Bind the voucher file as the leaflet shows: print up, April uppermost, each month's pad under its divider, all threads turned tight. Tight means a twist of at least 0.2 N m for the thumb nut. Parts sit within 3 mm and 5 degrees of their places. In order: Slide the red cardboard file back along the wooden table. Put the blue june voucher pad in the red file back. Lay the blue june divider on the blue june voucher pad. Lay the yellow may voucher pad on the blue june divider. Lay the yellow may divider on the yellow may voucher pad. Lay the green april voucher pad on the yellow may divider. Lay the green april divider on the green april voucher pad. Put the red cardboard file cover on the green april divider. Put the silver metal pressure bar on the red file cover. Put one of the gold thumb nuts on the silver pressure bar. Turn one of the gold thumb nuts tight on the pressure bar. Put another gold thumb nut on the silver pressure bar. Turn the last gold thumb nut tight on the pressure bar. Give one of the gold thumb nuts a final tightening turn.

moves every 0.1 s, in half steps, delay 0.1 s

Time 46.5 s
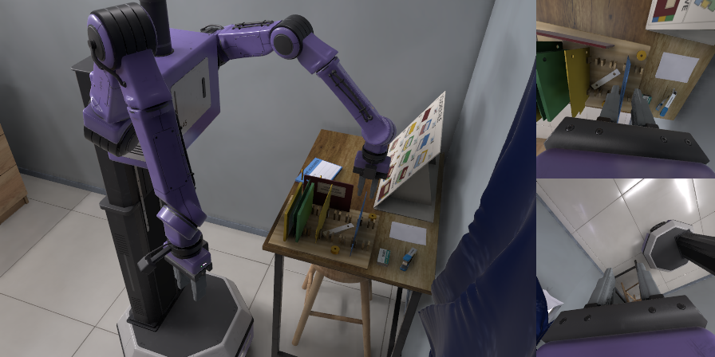C538 R464698410500600500423500564040e445563431 L578710510499600500594501467024e520602538

hold
hold
hold
hold
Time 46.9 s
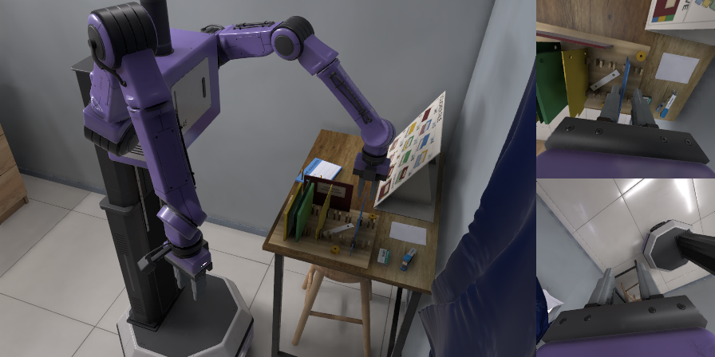C538 R464698411500600500423500564040e445563431 L578710510499600500594501467024e520603539

L498512504
L497524505502500501500
L497538505
L499542502
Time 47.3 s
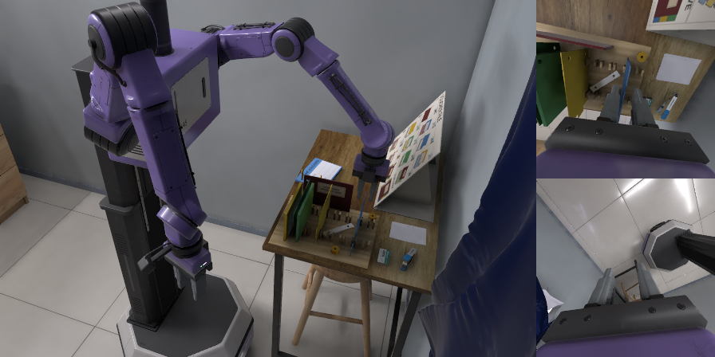C538 R464698411500600500423500564040e445563431 L578712510499600500594501467024e521604539

L499540502
L499532502
hold
hold
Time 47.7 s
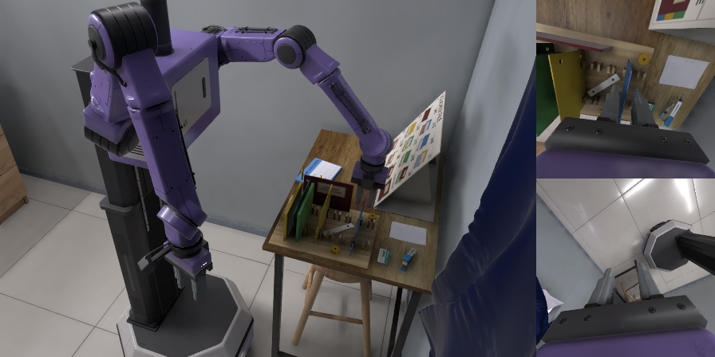C538 R465698411500600500423500564040e445563431 L578719510498600501594502467024e522608538

L500502500
hold
hold
L500500500500500500476
hold
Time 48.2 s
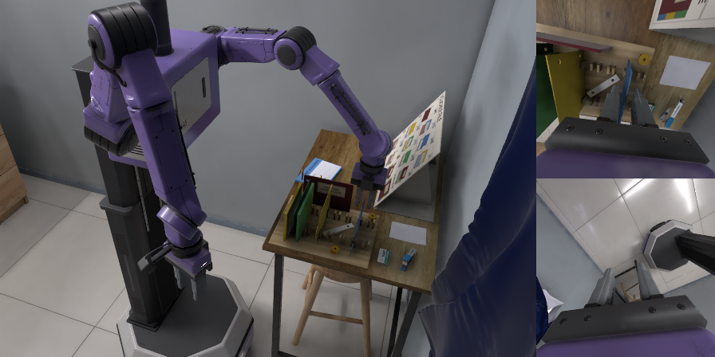C538 R465698411500600500423500564040e445563431 L578719510499600501594502467024e522609538

hold
hold
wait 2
L500480500
L500456500497500501500
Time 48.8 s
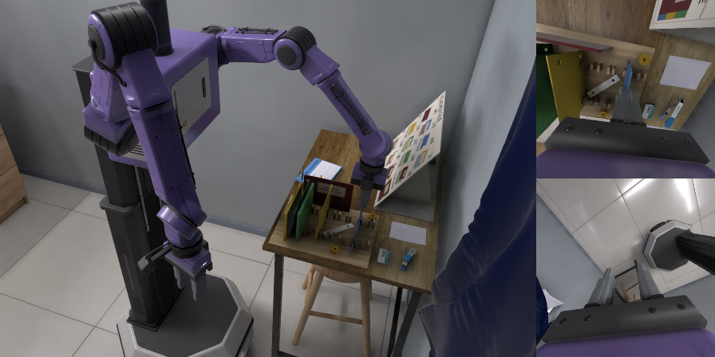C538 R464698411500600500423500564040e445563431 L578719510498600501594502467001e522609538

L495424504494494503500
L488400514487486507500
L475390530473470513500
L462390546458454519500
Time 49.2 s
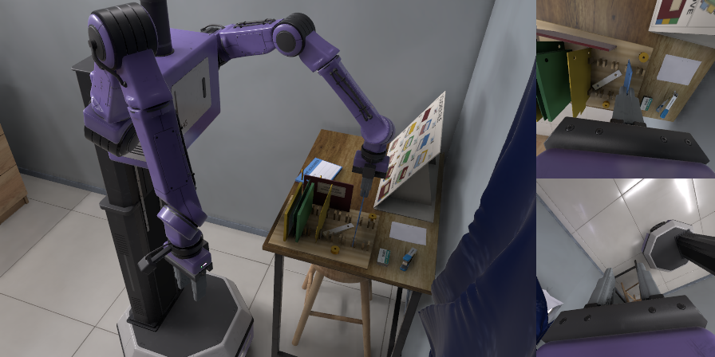C538 R465698410500600500423500564040e445563431 L577708511497600497596502471001e521601541

L453396554448442525500
L449400559442436528500e491408658
L449410559441436530500
L451420558439434529500
